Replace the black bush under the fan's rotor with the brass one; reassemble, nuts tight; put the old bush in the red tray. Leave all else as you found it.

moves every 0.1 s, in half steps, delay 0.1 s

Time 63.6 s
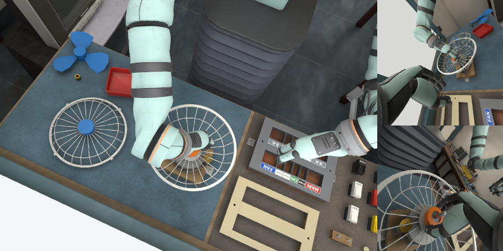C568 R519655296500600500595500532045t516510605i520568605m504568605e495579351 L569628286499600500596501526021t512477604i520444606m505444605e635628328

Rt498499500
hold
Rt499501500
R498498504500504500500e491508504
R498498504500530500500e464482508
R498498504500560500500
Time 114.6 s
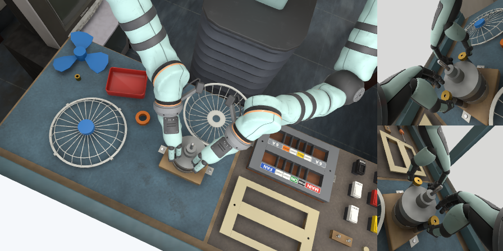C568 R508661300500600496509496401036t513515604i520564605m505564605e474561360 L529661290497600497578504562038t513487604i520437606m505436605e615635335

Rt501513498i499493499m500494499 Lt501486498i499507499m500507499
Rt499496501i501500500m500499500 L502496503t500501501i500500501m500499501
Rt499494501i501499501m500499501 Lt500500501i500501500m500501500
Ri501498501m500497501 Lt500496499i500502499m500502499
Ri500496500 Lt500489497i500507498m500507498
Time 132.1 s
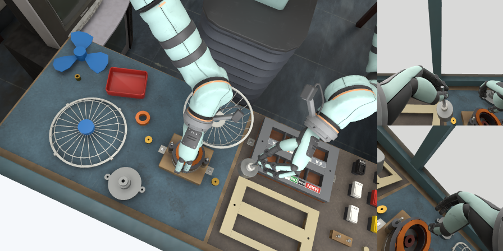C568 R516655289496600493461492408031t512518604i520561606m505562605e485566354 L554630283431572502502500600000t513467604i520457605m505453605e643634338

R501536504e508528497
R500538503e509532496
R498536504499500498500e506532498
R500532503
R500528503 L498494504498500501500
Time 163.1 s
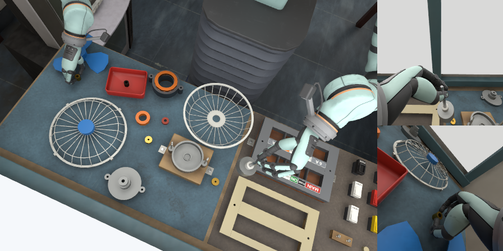C568 R431688361497600492461492408008t515525590i515554592m505536562e437583424 L554630283430572501502501600000t513467604i520456605m506453605e643635338

Rt500501500i500495500
Rt500499499i500498498
Rt500505497i501495496m500500498
Rt501510495i502491494m500500497
Rt501511495i502491495
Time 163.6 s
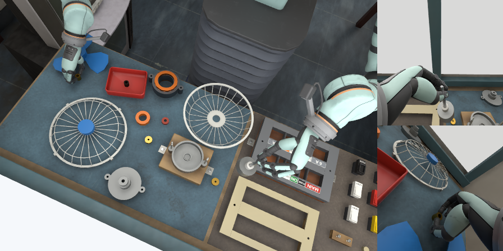C568 R431688361497600492461492408005t515525590i515550591m505536562e437583424 L554630283430572501502501600000t513467604i520456605m506453605e643635338

Rt501512495i502489495m500500497
Ri502488494m500500497
hold
Rm500500497
hold
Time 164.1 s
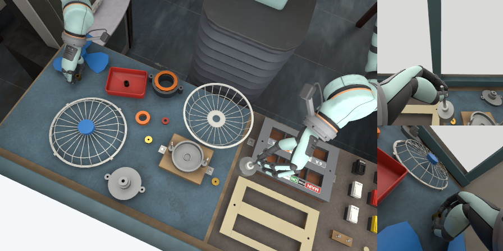C568 R431688361497600492461492408004t515526590i516549592m505536557e437583424 L554630283430572501502501600000t513467604i520456605m506453605e643635338

R501494502
R501482502t501512494m500500498
R503464500
R504444499
R508430497
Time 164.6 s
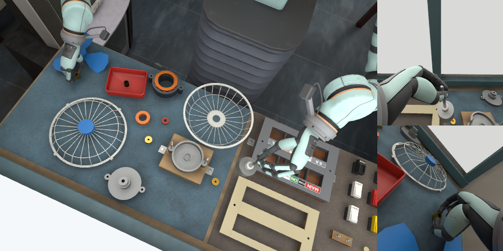C568 R431684361497600492461492408004t515526590i516549592m505536554e437580425 L554630283430572501502501600000t513467604i520456605m506453605e643635338

R532432480m500501499
R559444459
R575460447e501484453
R585472441e502494440
R587476439e506506432
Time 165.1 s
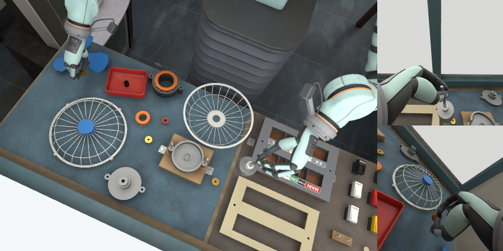C568 R442669353497600492461492408005t515526590i516549592m505537553e437570422 L554630283430572501502501600000t513467604i520456605m506453605e643635338

R587478439e510510430
R587478439e515512424
R587478439e518512424
R587478439e524510420
R587478439
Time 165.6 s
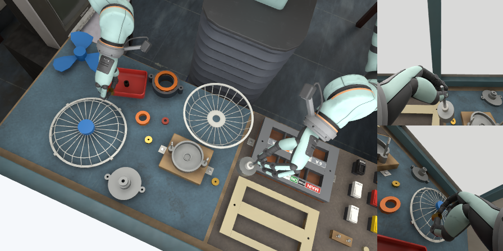C568 R463664337497600493461492408005t515526590i516549592m505537553e440572403 L554630283430572501502501600000t513467604i520456605m506453605e643635338

R587476439
R587476439e543508419
R587478439e550506418
R585480440e554506423
R585484440e562508425
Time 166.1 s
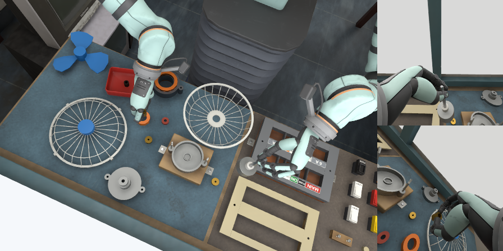C568 R489659318497600493461492408005t515526590i516549592m505537553e451575381 L554630283430572501502501600000t513467604i520456605m506453605e643635338

R587488439
R587494439
R584504442t502512494
R566522454
R544540469e552538473
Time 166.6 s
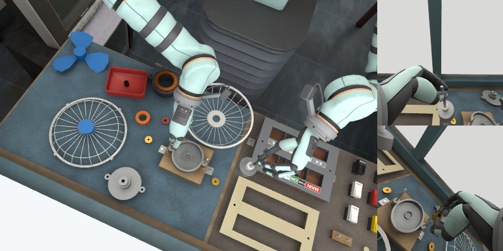C568 R513658301497600493461492408005t515526590i516549592m505537553e469579362 L554630283430572501502501600000t513467604i520456605m506453605e643635338

R520558486497498500500e537544486
R503570498e523550498
R498562504
R496542505
R498520504
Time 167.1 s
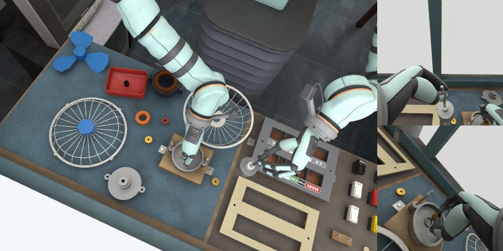C568 R519673296497600492462492408005t515526590i516549592m505537553e479591359 L554630283430572501502501600000t513467604i520456605m506453605e643635338

hold
R500498503
hold
hold
hold
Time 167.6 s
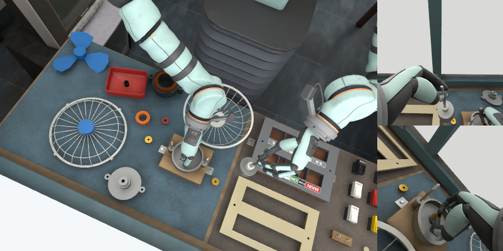C568 R519676296497600492462492408005t515526590i516549592m505537553e479593359 L554630283430572501502501600000t513467604i520456605m506453605e643635338

hold
R498496504
hold
hold
hold
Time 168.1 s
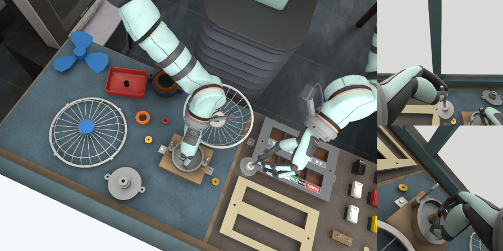C568 R519676297497600492462492408005t515526590i516549592m505537553e479593359 L554630283430572501502501600000t513467604i520456605m506453605e643635338

R498502501
R496506501
R497504502
hold
hold
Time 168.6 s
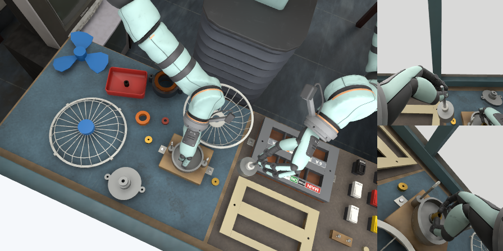C568 R518677296497600492462492408005t515526590i516549592m505537553e479594360 L554630283430572501502501600000t513467604i520456605m506453605e643635338

R500506503t502517491i502485490
R500512503t502518490i502484489
R500516503
R500516503i503483489
R500512503
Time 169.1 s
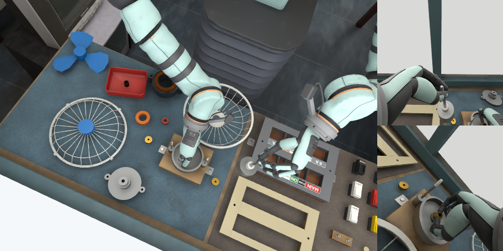C568 R518679296497600492462491408004t515527590i516549592m505537553e480595360 L554630283430572501502501600000t513467604i520456605m506453605e643635338

hold
hold
R498502504
R498496504t503513494i503487493
Rt501505498i501495498
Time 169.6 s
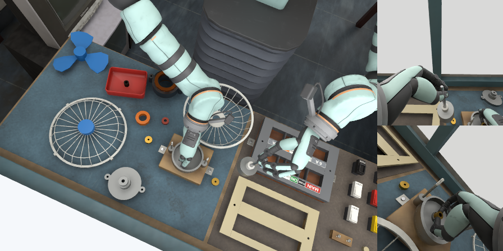C568 R518679296497600492462491408005t515527590i515550592m505537553e480595360 L554630283430572501502501600000t513467604i520456605m506453605e643635338

Rt500499500i500501500
Rt499499500
Rt499498500i500502500
Rt499497500i499503500
Rt499495500i499507500m500500501
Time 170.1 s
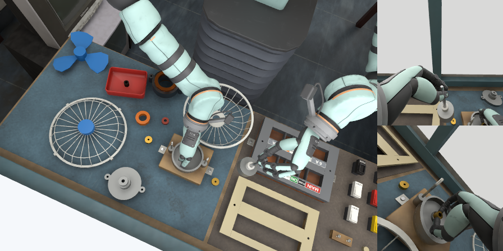C568 R518679296497600492462492408007t515525590i515551592m505537553e480595360 L554630283430572501502501600000t513467604i520456605m506453605e643635338

R500496503t499494501i499506499m500499505
Rt499494501m500499506
R501496504500500500500t499494501i500501500m500499506
Rt499494501m500500505
Rt499494501
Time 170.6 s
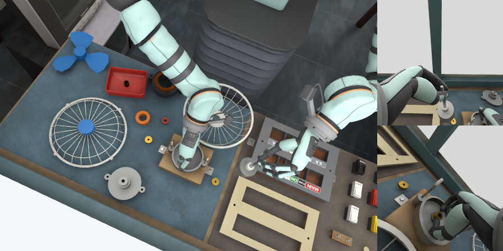C568 R518679296497600492461492408012t515522590i514558591m505536559e480595360 L554630283430572501502500600000t513467604i520456605m506453605e643635338

Rt499493501
hold
Rt498493502m500500501
R502492506t498492501
R502476506t499498501
R500454507t500503499i501493497m500500499e489468495
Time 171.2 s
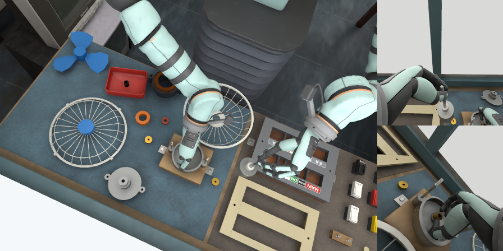C568 R518679296497600492461492408013t514521590i514557592m505536562e480595360 L554630283430572501502500600000t513467604i520456605m506453605e643635338

R500430507t501511496i503487494m500500497e484450494
R500416503t501514494i503485492e481442497
R496412505t501507497i501494497m500500499e478440500
R491418516t499495501i498508503m500500501
R477446550503500500500t499487504i497516506m500500502
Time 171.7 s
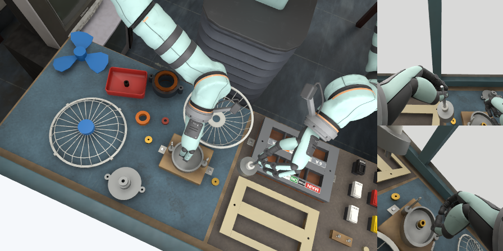C568 R518661297497600492462491408000t515531586i517544585m505536560e475582359 L554630283430572501502501600000t513467604i520456605m506453605e643635338

R461478584504500499500t499488504i497515505
R453502596505500497500
R453520594507502495500m500500501e446500548
R458548580508502497500i500501500e463520538
R467574565509500499500t500499500e475540530
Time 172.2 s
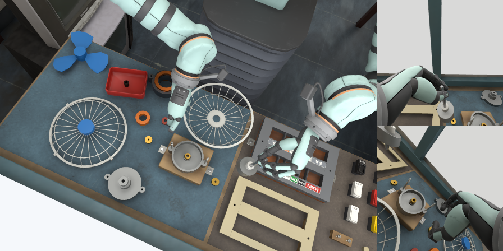C568 R508656317499600495461495408017t514519591i514561591m505536562e460576370 L554630283430572501502501600000t513467604i520456605m506453605e643635338

R478588545e489556520
R486588529504500499500e500562514
R494570516e507550507
R499546508e510534500
R501520504
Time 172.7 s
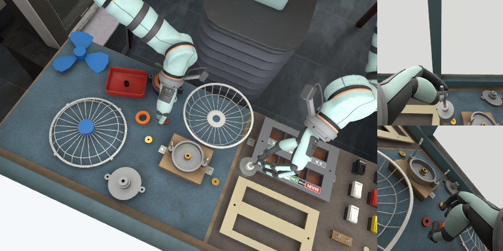C568 R502678327500600500461500408018t514518591i514561591m505536562e458590375 L554630283430572501502501600000t513467604i520456605m506453605e643635338

R501504502
hold
hold
hold
hold
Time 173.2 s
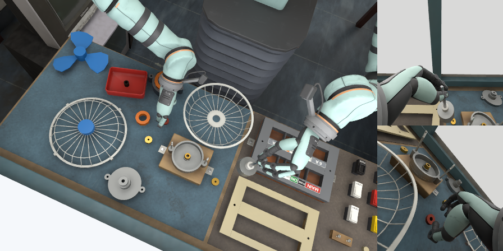C568 R503681328500600500461500408018t514518591i514561591m505536562e458592375 L554630283430572501502501600000t513467604i520456605m506453605e643635338

R500514500
R499532498
R498534501
R500528503
R500516503
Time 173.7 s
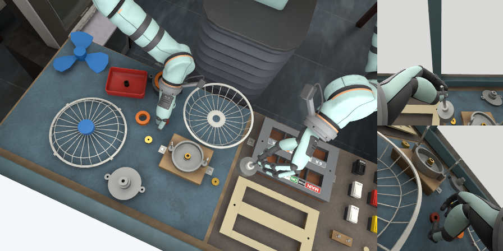C568 R502687327500600500461500408018t514518591i514561591m505536562e460596375 L554630283430572501502501600000t513467604i520456605m506453605e643635338

R501502502
hold
Rt500503500i500497500
Rt501505500i501495500
hold
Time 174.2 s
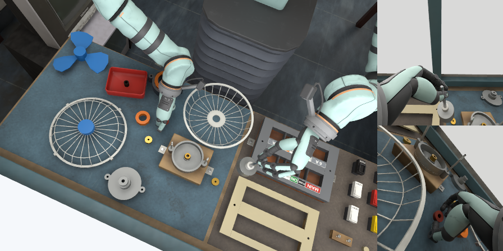C568 R502689327500600500461500408016t514519591i514559591m505536562e460598375 L554630283430572501502501600000t513467604i520456605m506453605e643635338

Ri500495500
Rt500502500i500495500
Ri500495500
Rt499499499i500499499
Rt500502498i501497498m500500498
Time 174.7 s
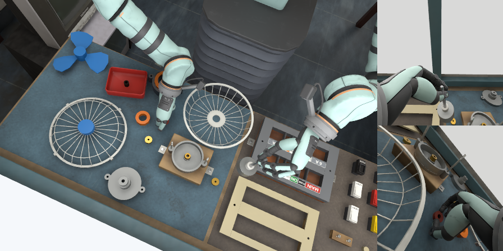C568 R502689327500600500461500408010t514522591i515553592m505536562e460598375 L554630283430572501502501600000t513467604i520456605m506453605e643635338

Rt500506497i501495497m500500497
Rt501507498
Rt501508497i501492497m500500497
Rm500500497
Rt501507497
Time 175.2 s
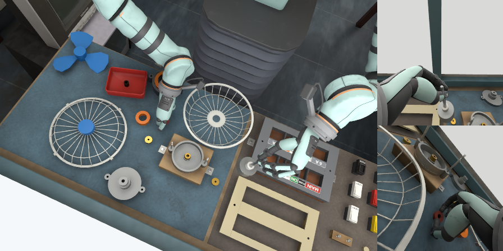C568 R502689327500600500461500408009t514523590i515554591m505536559e460598375 L554630283430572501502501600000t513467604i520456605m506453605e643635338

Rm500500497
hold
R501496502
R501482502m500500498e499486496
R500464503e494474495
R500444503e486462498
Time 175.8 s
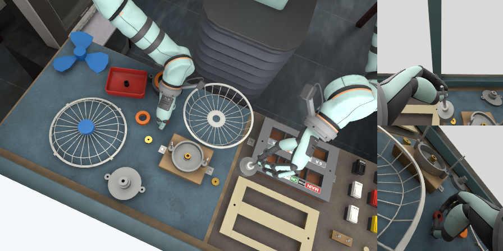C568 R502688327500600500461500408009t515523591i515554592m505536555e460597375 L554630283430572501502501600000t513467604i520456605m506453605e643635338

R502428499m500501499e486452498
R510412486e493440490
R520406469e503436481
R529414451e520446469
R537428435e533456460
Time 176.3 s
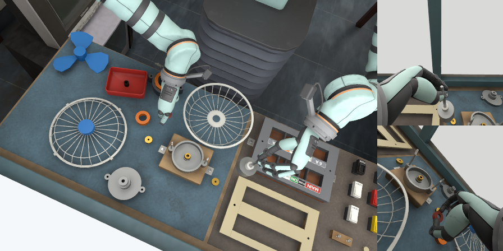C568 R504668324500600500461500408010t515523591i515554592m505537553e458583373 L554630283430572501502501600000t513467604i520456605m506453605e643635338

R544456420e549474451
R549484412
R548504418
R539522434
R522546462
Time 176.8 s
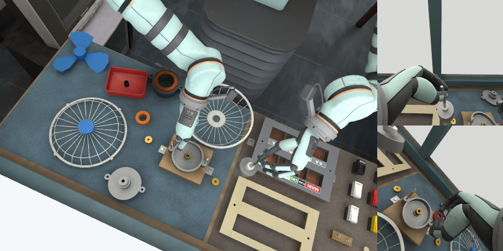C568 R516659302500600501461501408010t515523591i515554592m505537553e471578361 L554630283430572501502501600000t513467604i520456605m506453605e643635338

R506566491497500500500
R498562501e517546500
R498546504e514532502
R498522504
hold
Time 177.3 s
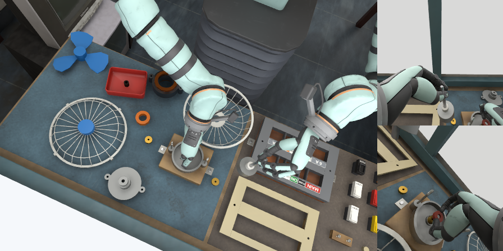C568 R519674297500600500461500408010t515523591i515554592m505537553e479589358 L554630283430572501502501600000t513467604i520456605m506453605e643635338

hold
R500498503
hold
R498502501
R498506501
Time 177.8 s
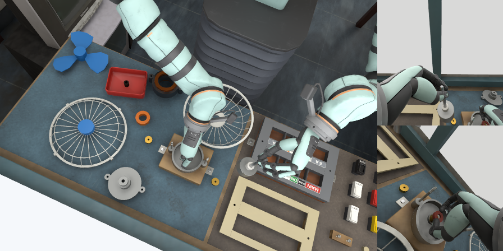C568 R519675297500600500461500408010t515523591i515554592m505537553e479590359 L554630283430572501502501600000t513467604i520456605m506453605e643635339

R500508503
R500508503
hold
hold
Rt500505498i501494497
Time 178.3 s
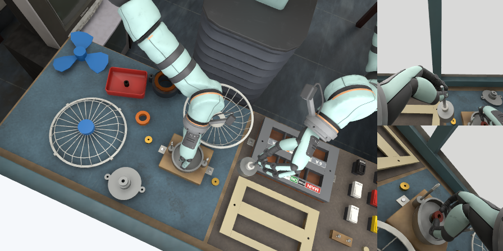C568 R519677297500600500461500408010t515523591i515554592m505537553e480592359 L554630283430572501502501600000t513467604i520456605m506453605e643635339

Rt500502499i500498499
Rt500499500i500501500
Rt500498500
Rt500497500i500502500
Rt500497500i500503500
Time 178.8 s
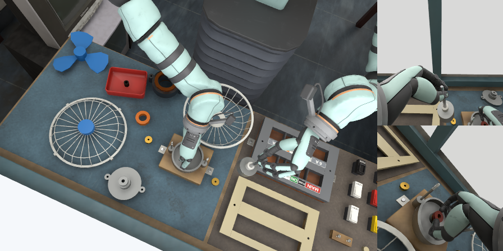C568 R519677296500600500461500408012t515522591i515555592m505537553e480592359 L554630283430572501502501600000t513467604i520456605m506453605e643635339

Rt499494500i499507500m500500501
Rt499496500m500499505
Rm500500505
Rm500500505
Rm500500505
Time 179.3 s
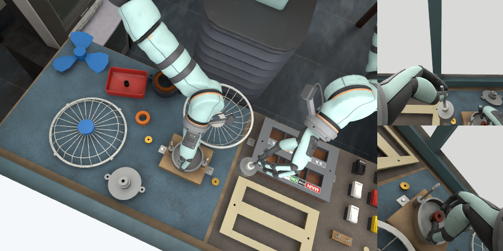C568 R519677297500600500461500408020t514517591i514562592m505537558e480592359 L554630283430572501502501600000t513467604i520456605m506453605e643635339

hold
hold
R501480502
R502462503
R501458504
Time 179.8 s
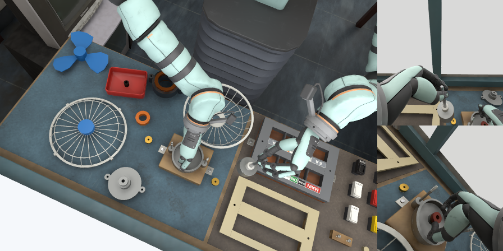C568 R519675296500600500461500408020t514517591i514562592m505537562e479591359 L554630283430572501502501600000t513467604i520456605m506453605e643635339

R500462503
R500476503
R500490503
hold
hold
Rt500499501i500501501m500500501
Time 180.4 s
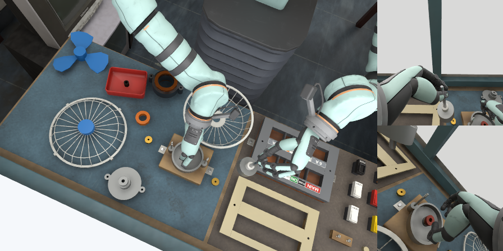C568 R519669297500600500461500408020t514517591i514562592m505537562e477587359 L554630283430572501502501600000t513467604i520456605m506453605e643635339

Rt500496507i500507508m499501510
Rt501486513i501517513m499511529
Rt501478512i504523511m499535540
Rt501477506i506518505m501546533
Rt498485501i503507501m501543516
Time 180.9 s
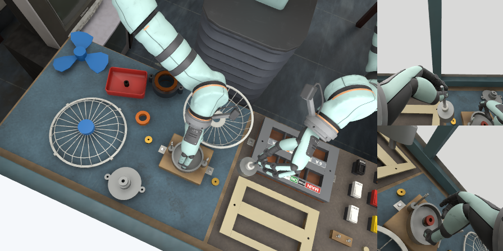C568 R519669297500600500461500408056t515500604i515583605m504554598e477587359 L554630283430572501502501600000t513467604i520456605m506453605e643635339

Ri503503499m501524502
Rm500512499
hold
hold
hold
hold
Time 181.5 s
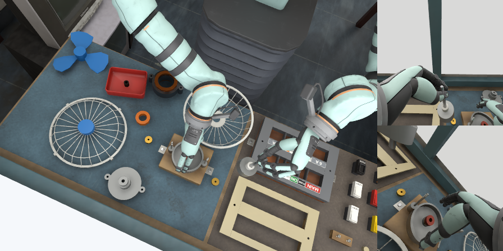C568 R519669297500600500461500408081t513490603i520589604m505590605e477587359 L554630283430572501502501600000t513467604i520456605m506453605e643635339

hold
R500478503e498482497
R500456503t500507501i500494501m500497500e493468497
R499438508t500513501i500488501m500491500e486456500
R494428519t500515501i500485501m500488500
R482448551498500501500t500513500i500487500m500488500
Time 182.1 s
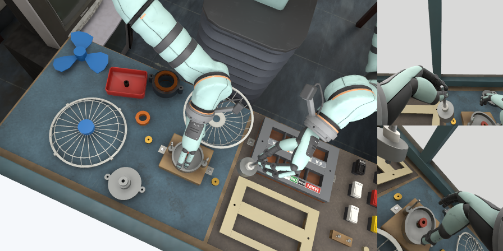C568 R519659297500600500461500408072t513498604i520580605m505584605e475580359 L554630283430572501502501600000t513467604i520456605m506453605e643635338

R470476582496500501500t500512500i500488500m500488500
R463496597496498501500t500513500i500488500m500488500
R461506601497498502500t500508500i500495500m500488500
R462518600t500505500i500495500m500493500e452508546
R465532597498498501500t500502500m500495500e459520546
